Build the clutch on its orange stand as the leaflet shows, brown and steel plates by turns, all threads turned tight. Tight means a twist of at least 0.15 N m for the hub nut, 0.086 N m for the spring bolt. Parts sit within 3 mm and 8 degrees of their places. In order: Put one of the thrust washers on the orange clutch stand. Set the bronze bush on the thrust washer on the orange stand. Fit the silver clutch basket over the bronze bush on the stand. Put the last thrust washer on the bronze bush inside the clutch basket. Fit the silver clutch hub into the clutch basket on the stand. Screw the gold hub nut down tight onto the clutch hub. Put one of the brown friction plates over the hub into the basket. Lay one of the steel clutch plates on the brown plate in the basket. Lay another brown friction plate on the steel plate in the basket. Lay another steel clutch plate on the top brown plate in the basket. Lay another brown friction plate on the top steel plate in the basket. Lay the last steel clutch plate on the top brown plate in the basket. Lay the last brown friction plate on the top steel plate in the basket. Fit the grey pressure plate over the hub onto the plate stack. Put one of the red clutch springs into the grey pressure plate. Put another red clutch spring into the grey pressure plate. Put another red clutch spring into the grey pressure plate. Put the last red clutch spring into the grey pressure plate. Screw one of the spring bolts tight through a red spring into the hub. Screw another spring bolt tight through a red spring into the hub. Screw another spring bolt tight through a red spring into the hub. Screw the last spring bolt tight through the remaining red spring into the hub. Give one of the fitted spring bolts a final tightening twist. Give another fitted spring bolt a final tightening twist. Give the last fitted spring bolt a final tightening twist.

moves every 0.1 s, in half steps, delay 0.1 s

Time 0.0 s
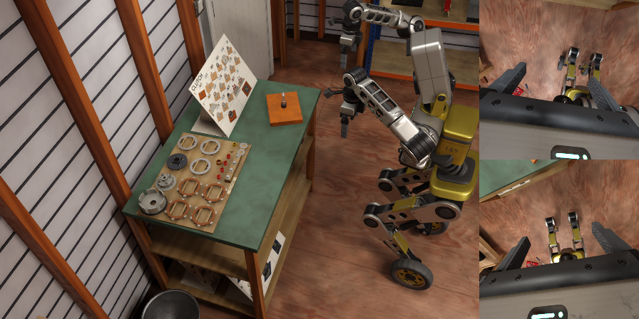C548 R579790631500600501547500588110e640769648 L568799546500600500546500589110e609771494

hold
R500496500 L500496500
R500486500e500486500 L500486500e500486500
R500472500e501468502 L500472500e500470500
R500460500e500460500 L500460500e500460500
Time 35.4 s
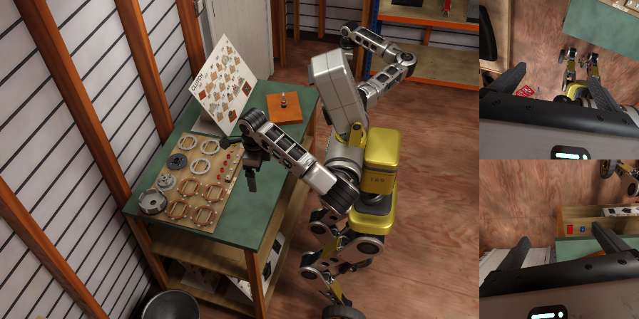C548 R589842679500600500476500403110e634797624 L486766469500600500527500596110e538738426

R516514504500502500500
hold
hold
hold
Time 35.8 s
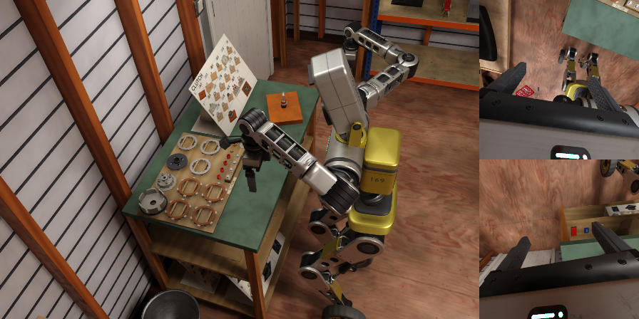C548 R591844680500600500475500403110e634797623 L486766469500600500527500596110e538738426

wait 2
B500500503
B500500509
B500500517
B499500524
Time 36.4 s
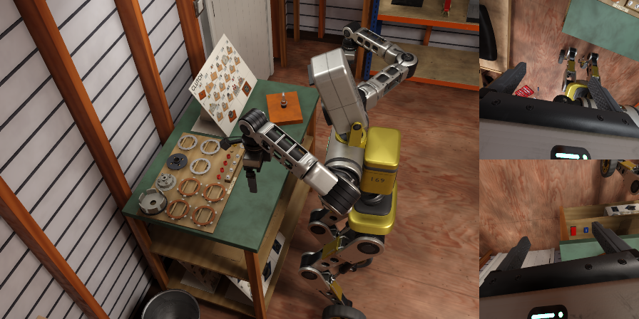C548 R588844680500600500477500403110e631797625 L487766467500600500525500597110e540738425

R498500501 B499500530
L502500499 B499500536
B499500543
B499500549
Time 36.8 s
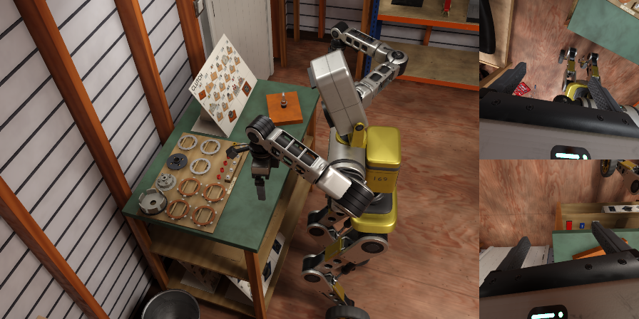C548 R572844681500600500487500401110e620797630 L493766458500600500515500599110e551738422

B498500555
B498500560
R499500498 L502500499 B498500564
R497500499 B499500568
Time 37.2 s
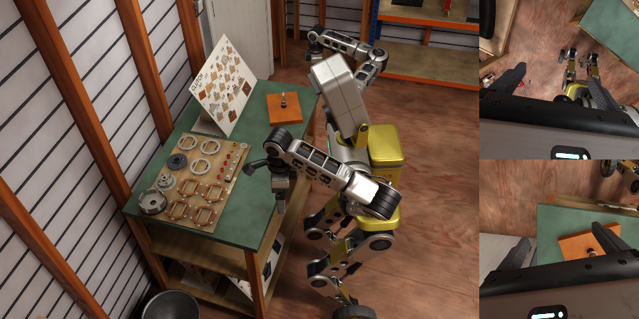C548 R544844678500600500505500400110e599797637 L506766445500600500498500600110e570738419

B498500572
B498500575
B498500578
B498499580
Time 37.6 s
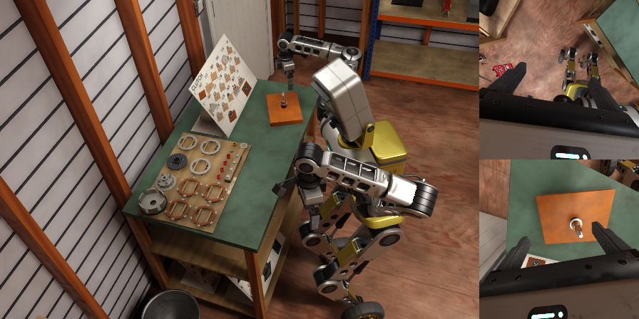C548 R510844667500600500527500404110e572797639 L525766431500600500475500597110e594738421

B498499581
R500500500 B498500582
B498500583
L501500497 B498500582
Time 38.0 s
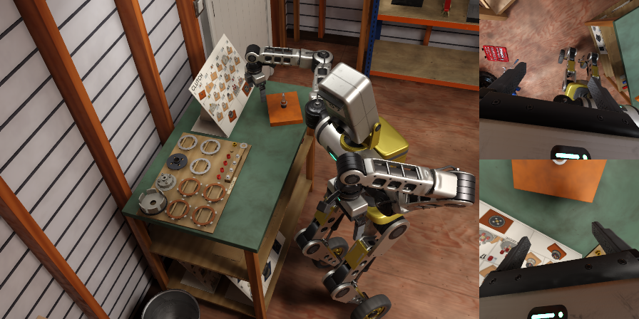C548 R475844646500600500550500414110e543797635 L549766422500600500452500588110e619738429

B498500581
B498500579
L500500500 B498500577
B498500575
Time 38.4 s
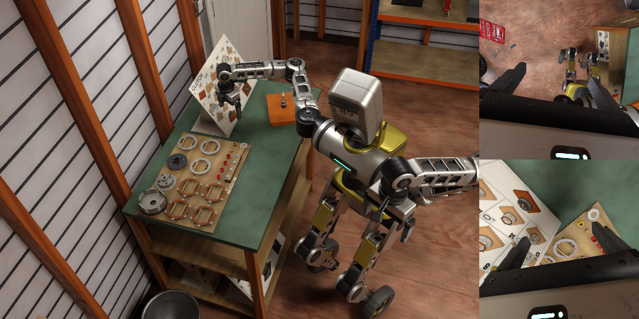C548 R448844617500600500570500429110e516797624 L575766419500600500432500573110e641739443

B498500571
B498500567
B498500563
R501500502 B498500558
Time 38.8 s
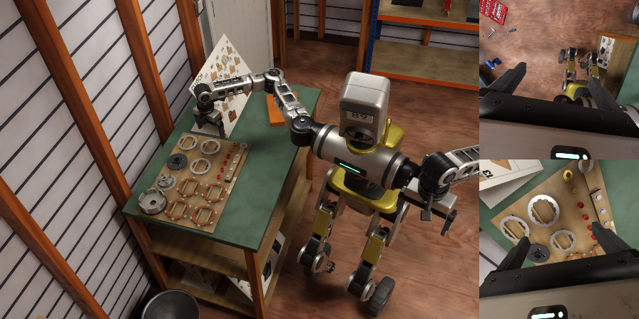C548 R431844588500600500584500446110e496797609 L598766421500600500417500556110e656739458

B499500553
B499500547
L497500499 B499500541
B499500535
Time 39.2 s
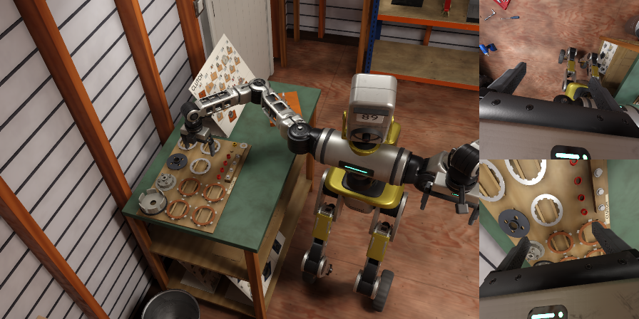C548 R422844564500600500591500459110e484797597 L613766426500600500410500543110e664738471

B499500529
R501500502 B499500522
B500500515
R499500503 B500500507
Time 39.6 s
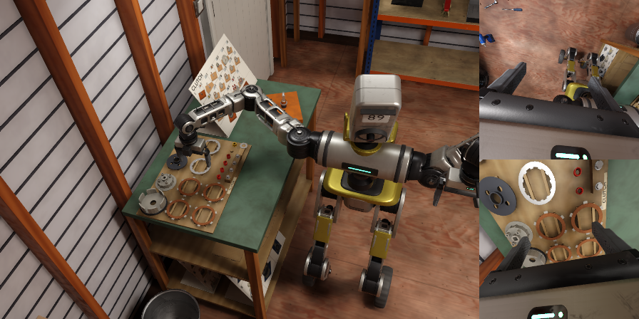C548 R419844552500600500594500467110e479797590 L621766430500600500406500535110e668738478

L499500498 B504500502
B516500500
B532500500
B545500500
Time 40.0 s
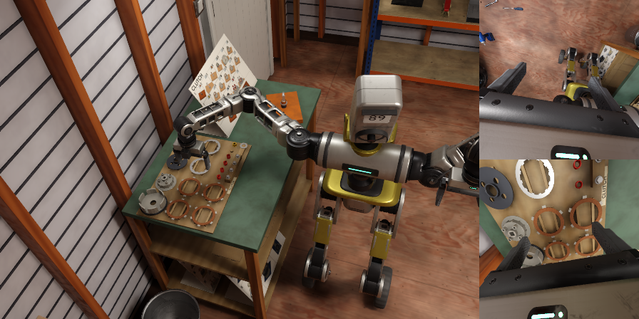C548 R418844547500600500595500468110e477797583 L620766426500600499406500534110e666738471

B551500500
B548500499
B538500499
B523500500
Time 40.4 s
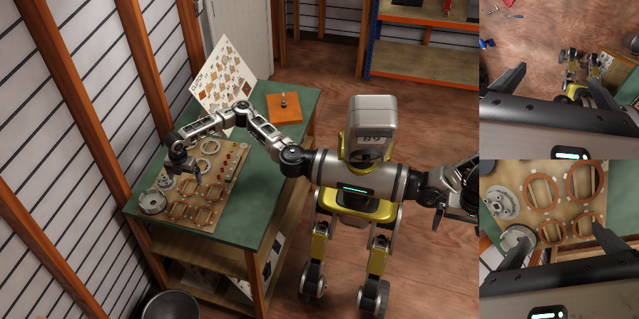C548 R410844527500600500595500468110e470797564 L612766405500600500406500535110e658738452

hold
L501498506
hold
hold
